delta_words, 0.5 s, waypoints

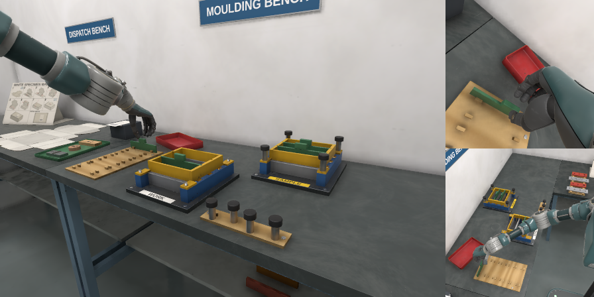R -346 270 1076, 0 100 1, 55 -1 83, 23, tips 15 28 125, 21 67 125, 4 66 125, -12 67 121, -28 68 110. Base. Camera 347, -1 30 95, 100 3 0

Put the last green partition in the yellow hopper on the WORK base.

R right 1 down 22 near 2 tipleft 1 close 19t500511500i500492500m500490500r500492500l500488500 B500500500
